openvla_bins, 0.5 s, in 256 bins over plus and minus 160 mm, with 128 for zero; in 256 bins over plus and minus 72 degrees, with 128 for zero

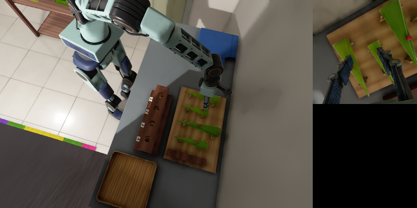R 271 -16 880, 21 46 86, -47 82 -32, 62. Base. Camera 950, 4 -35 -94

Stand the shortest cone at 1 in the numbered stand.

113 153 130 134 108 116 114 128 128 128
